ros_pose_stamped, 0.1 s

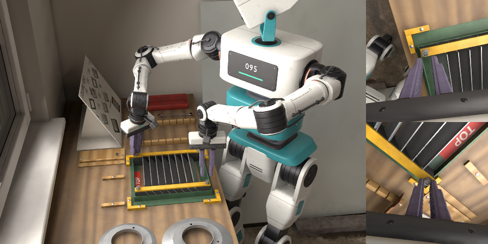R 369 -376 71, -3 -21 -98, 99 -11 -1, 12. L 305 -55 92, 0 0 -100, 72 -69 0, 20. Base. Camera 1353 814 1135, -62 -59 -52, -68 73 -1
right_pose: {position: {x: 0.3689, y: -0.3761, z: 0.0714}, orientation: {x: 0.740, y: 0.664, z: -0.082, w: 0.069}}
right_gripper: {position: 0.0120}
left_pose: {position: {x: 0.3052, y: -0.0551, z: 0.0924}, orientation: {x: 0.920, y: 0.391, z: -0.001, w: 0.001}}
left_gripper: {position: 0.0197}
base: {forward: 0.0000, left: 0.0000, turn_left: 0.000}

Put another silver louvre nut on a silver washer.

right_pose: {position: {x: 0.3680, y: -0.3757, z: 0.0714}, orientation: {x: 0.875, y: 0.473, z: -0.094, w: 0.051}}
right_gripper: {position: 0.0000}
left_pose: {position: {x: 0.3052, y: -0.0550, z: 0.0924}, orientation: {x: 0.920, y: 0.391, z: -0.001, w: 0.001}}
